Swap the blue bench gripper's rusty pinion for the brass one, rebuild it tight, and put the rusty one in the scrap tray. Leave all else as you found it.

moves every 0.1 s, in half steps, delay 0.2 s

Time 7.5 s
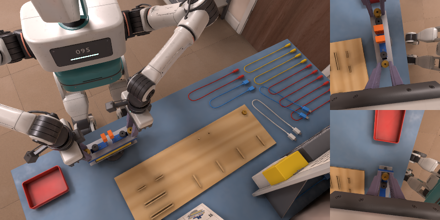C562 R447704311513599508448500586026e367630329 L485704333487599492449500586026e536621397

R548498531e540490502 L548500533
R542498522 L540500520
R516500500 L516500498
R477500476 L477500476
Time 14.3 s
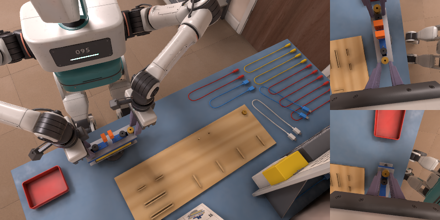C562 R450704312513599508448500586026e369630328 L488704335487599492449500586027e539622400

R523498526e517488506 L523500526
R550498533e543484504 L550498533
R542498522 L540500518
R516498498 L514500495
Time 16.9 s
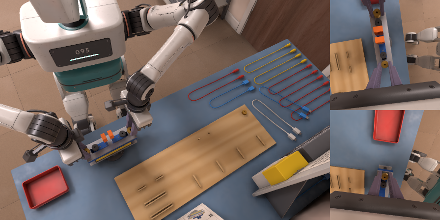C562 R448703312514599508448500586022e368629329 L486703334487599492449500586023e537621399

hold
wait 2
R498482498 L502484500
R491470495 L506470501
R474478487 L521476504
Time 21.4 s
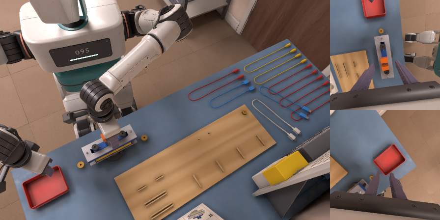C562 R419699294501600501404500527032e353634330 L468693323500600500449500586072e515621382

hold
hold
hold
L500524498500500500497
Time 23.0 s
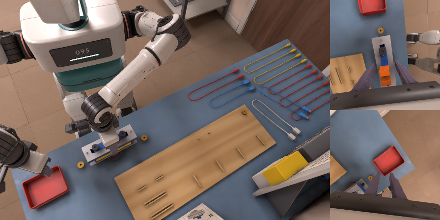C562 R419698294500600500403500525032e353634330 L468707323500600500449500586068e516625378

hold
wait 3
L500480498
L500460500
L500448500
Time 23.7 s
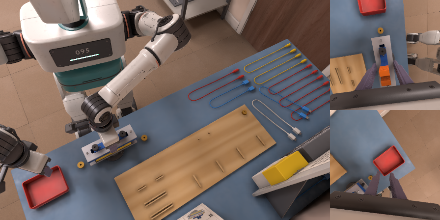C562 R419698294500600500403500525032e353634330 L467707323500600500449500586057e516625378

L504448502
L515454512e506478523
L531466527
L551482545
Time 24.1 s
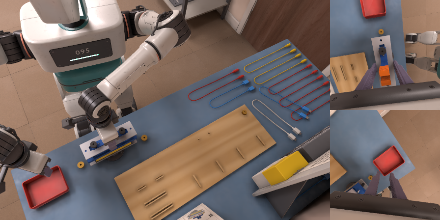C562 R419698294500600500403500525032e353634330 L468698323500600500449500586057e516623380

L568492557
L577496564
L580496568e570496571
L580496568e564502576
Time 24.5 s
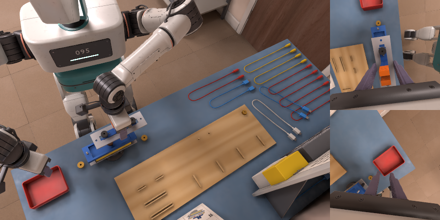C562 R419698294500600500403500525032e353634330 L479694332500600499449500586057e526619390

L580496568e562512578
L582498568e560520578
L577500566e556526577
L568516557e549532567
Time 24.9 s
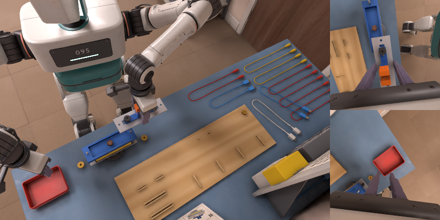C562 R419699294500600500403500525032e353634330 L496694347499600499449500586057e542621407

L557534548
L537558530
L518580514
L504586504e521544486
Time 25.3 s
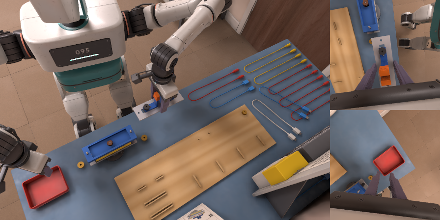C562 R419698294500600500403500525032e353634330 L511698360499600499449500586057e554628423

L500580502
L500558500
L500536500
L498526500e509522493
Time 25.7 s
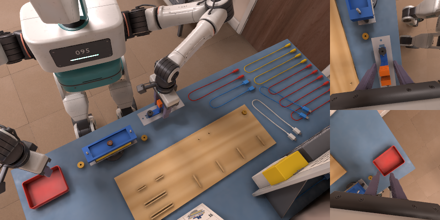C562 R419699294500600500403500525032e353634330 L514717362500600500449500586057e558637421

L500522500e509526493
L500512500
L500502500
L500498500
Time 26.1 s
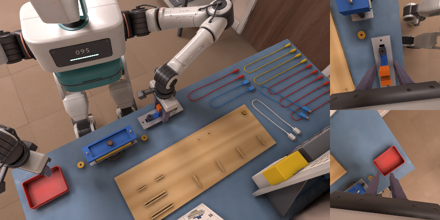C562 R419698294500600500403500525032e353634330 L514725362500600500449500586057e560642419

L500502500500500500515
hold
hold
hold
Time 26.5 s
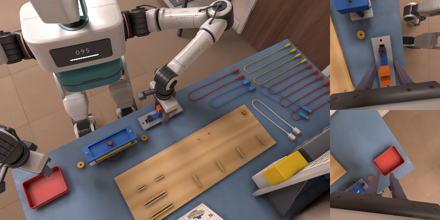C562 R419698294500600500403500525032e353634330 L514726362500600500449500586057e560643419

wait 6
L500500502
hold
hold
hold
R528500517500486500500 L500472500
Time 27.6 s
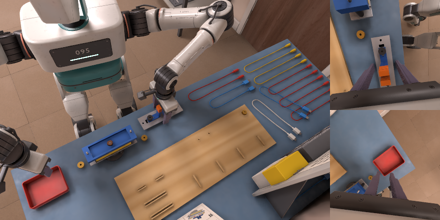C562 R419698294500600500403500525032e353634330 L514726362500600500449500586072e560643419

R560498536500470500500e538486494 L500446500
R584498552500460500500e557484492 L500444500
R599496560500454500500e571488491 L500450500
R605498563500452500500e582490493 L500448500
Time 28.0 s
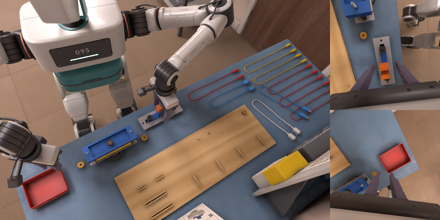C562 R428698299500600500400500510032e357633329 L514718362500600500449500586072e560641420

R607496563500452498500e586492497 L502444500
R605498561500450498500e589498501 L510442501500502498500
R599498558500454500500e587502505 L522442502500506498496
R579498548500464500500e571504507 L545460503500510500500
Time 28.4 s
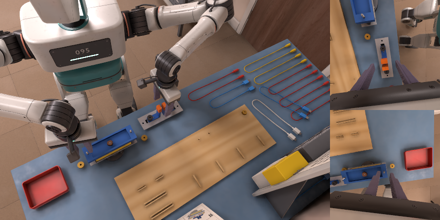C562 R451697314500600500404500472032e375630328 L514706362500600500449500586072e559637423

R556498534500474498500e549502507 L569482505500516500491
R530500517500486498500 L593496506502522500500
L611500508502528500495
L622500509500530498500
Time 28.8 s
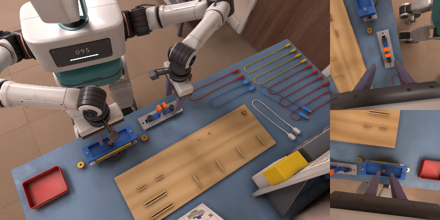C562 R467697323499600500414499449032e391631329 L526698363500600499458501591063e560639428

L624500509500530498495e510530533
L624500509502530498500e506522521
L626500509500530498496e505518512
L626500509500532498500e503510506
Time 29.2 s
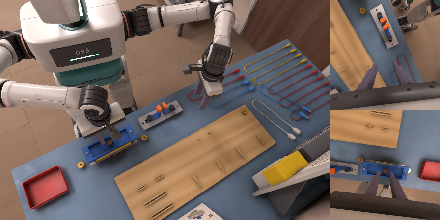C562 R467697323500600500414500448032e392631329 L553699365499600500480500598053e564648437

L626500509500532496495e501502494
L625500507500530496500e500498484
L621500507500530496497e499492474
L603504507502526496500
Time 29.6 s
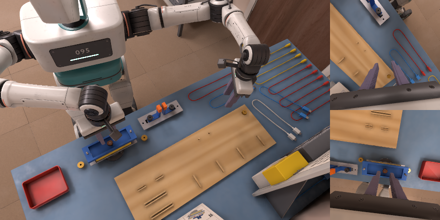C562 R467697323500600500414500448032e392631329 L581698368499600499504501600044e565651439

L583510503502520496500
L558528500500514496500
L536546498500508496500
L516556500
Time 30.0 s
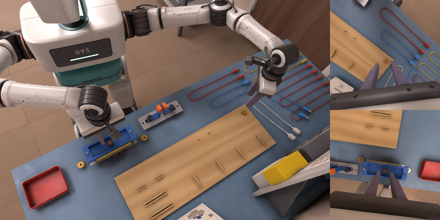C562 R467697323500600500414500449032e392631329 L602700369499600500522500598041e564650432

L504554500
L502532498
hold
hold
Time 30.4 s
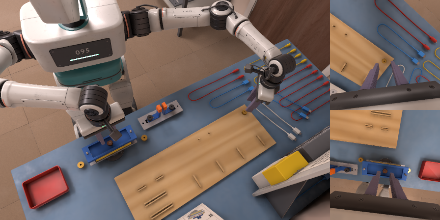C562 R467697323500600500414500449032e392631329 L605712369500600500524500597041e565653432

hold
R500522500500500500497 L500524498500500500495
R500542500 L500548496500500500493
R500542500 L502550496
R500534500 L502538496
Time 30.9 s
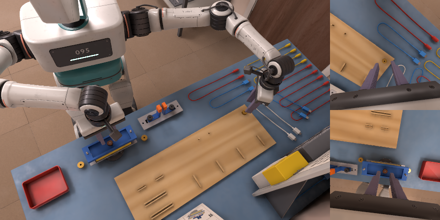C562 R467699323500600500414500449032e392631329 L605714369501600500524500597041e565655432

R500530500 L500530498498500500500
R500526500 L500526500
R500516500 L500518500
L500508500
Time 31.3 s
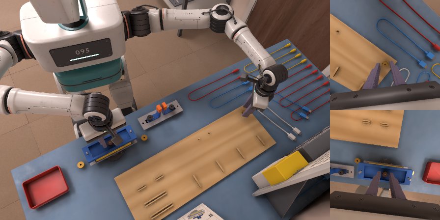C562 R467707323500600500414500449029e392635327 L605723368500600500524500597034e566657433

R500502500
R500502500500500500481 L500500500500500500476
hold
hold
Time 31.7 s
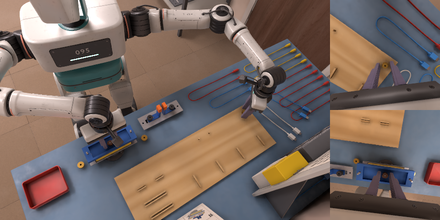C562 R467710323500600500414500449029e392636326 L605726368500600500524500597034e566658433

hold
hold
hold
hold
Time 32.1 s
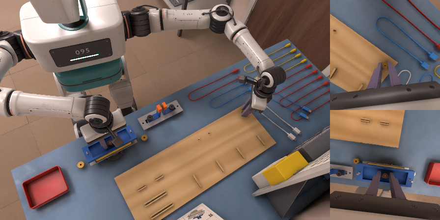C562 R467710323500600500414500449029e392636326 L605726368500600500524500597019e566658433

hold
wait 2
R500482500 L500474500
R500464500 L500448500e496478496
R498454500e497476512 L500444500
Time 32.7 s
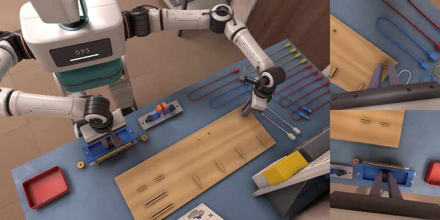C562 R467710323500600500414500449018e392636326 L605726368500600500524500597019e566658433

R496452498 L500452500
R485460490500506500500 L500448500
R470470479500514500500 L498436500
R448484463500522500500 L488430497500502500500
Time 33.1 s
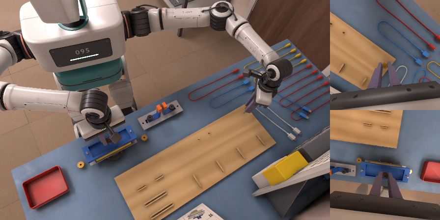C562 R467700323500600500414500449018e392632329 L605715368500600499524501597019e565654432

R429496451500530500500 L475432493500504500500
R413500441502536500500e425500496 L456452486502508500500
R405500434500540502500e422500500 L433476479502512500500
R400500430500542502500e424506502 L411490471500514502500
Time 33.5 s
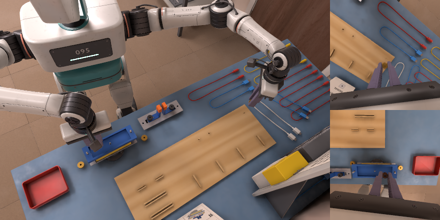C562 R456696315501600500407500463018e381631328 L602700368500600499526501597019e564649431

R400500430500542502500e428510504 L396498465500516502500
R403500434500542502500e436510507 L388500464500518502500
R409502437500540502500e445510508 L381500462500520502500
R424510448498532502500 L381500462498520502500
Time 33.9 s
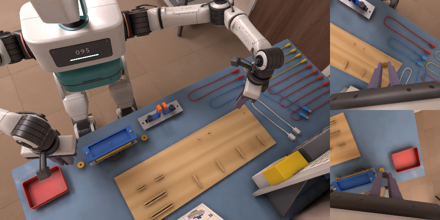C562 R434696300501600501400501495018e364632328 L584697361501600500536500593019e564648431

R442522460498524502500 L381502460500520502500e489476469
R463544474500516500500 L381502460500520502500e484472459
R480562486500508500500 L381500460500518502500e481474452
R491566495 L381502460500518502500e476474446
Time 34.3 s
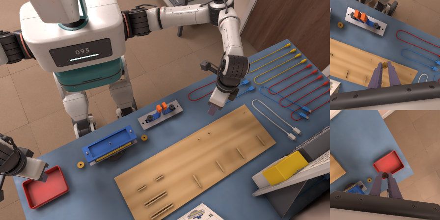C562 R417699288500600500402500520018e354635329 L558697353501600500550500587019e562644426

R500554498 L381502460498520504500e472472441
R500532500 L379500460498520504500e467474439
L381500460500520502500e459474432
L381500460500520500500e452476429
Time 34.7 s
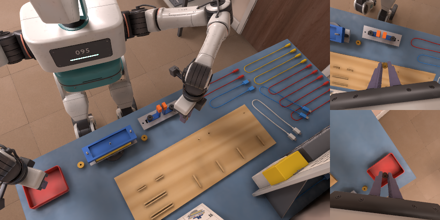C562 R414712286500600501403500524018e351640327 L531697344501600500562500579019e556637414

L381500460498518502500e446480427
L381500462498518502500e440482430
L381500460498520502500e432486431
L381502460500520502500e424490431
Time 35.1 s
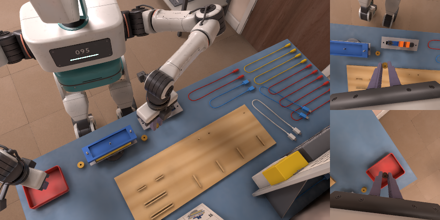C562 R414713286500600500403500524018e351641327 L505696335501600500573499569019e546632398

L385500462500518502500
L406500470498516502500
L427504477498512502500
L456516484498508500500
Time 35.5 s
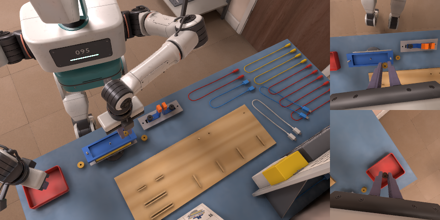C562 R414713286500600500403500524018e351641327 L479696327501600501582499557019e528629382

L477530490
L492534497
L498530498
L502518500
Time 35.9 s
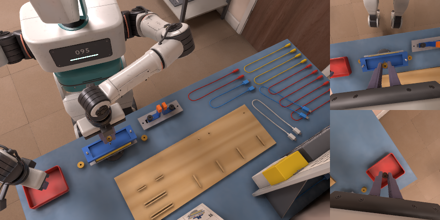C562 R414713286500600500403500524018e351641327 L467700323501600500586500551019e520631376

hold
hold
hold
R498514498 L500506500
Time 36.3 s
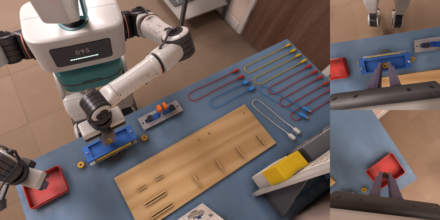C562 R414713286500600500403500524018e351641327 L467704323500600500586500551019e521633375

R496528496498502500500 L500514498
R498534496 L500514498e500500500
R500530498 L500510500e500500500
R498530502 L500508500e500502500
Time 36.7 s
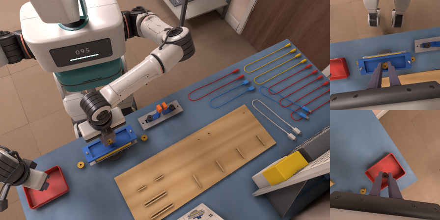C562 R414717286500600500403500524018e351642326 L467706323500600499586500552019e521634375

R500530500 L500508500500500502500e502502500
R500528498
R500524500
R500516502
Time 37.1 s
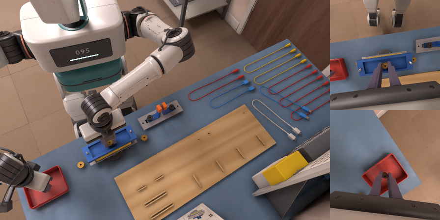C562 R413723286500600500403500524018e351645326 L467708323500600500586500551019e521634375

R500508500
hold
R500500500500500500510
hold
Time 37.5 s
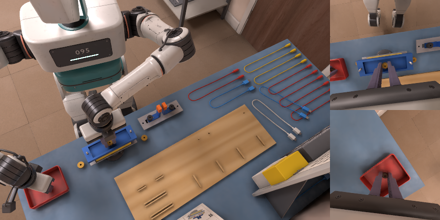C562 R413727286500600500403500524018e351646325 L467708323500600500586501551019e521634375

hold
hold
hold
hold
hold
